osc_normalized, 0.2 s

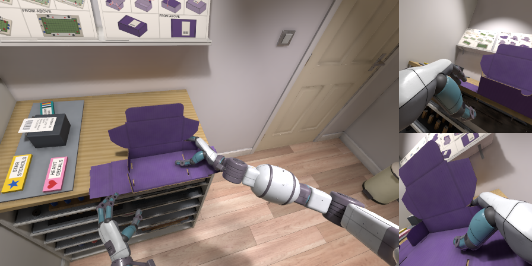R 776 -30 904, 44 77 -46, 90 -33 30, 73, tips 30 14 153, 30 105 154, 6 110 155. L 657 238 879, 76 -55 -35, -64 -56 -52, 85, tips 21 -5 153, 30 -110 154, 6 -111 154. Base. Camera 330 243 1630, 52 -42 -74, -50 -86 14

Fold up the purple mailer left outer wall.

[0.000, 0.000, 0.000, 0.000, 0.000, 0.000, -0.29, 0.000, 0.000, 0.000, 0.000, 0.000, 0.000, 0.000, 0.000, 0.000, -0.005, -0.017, -0.153, -0.091, -0.084, 0.051, -0.44, 0.000, 0.000, 0.000, 0.000, 0.000, 0.000, 0.000, 0.000, 0.000, 0.000, 0.000, 0.000]
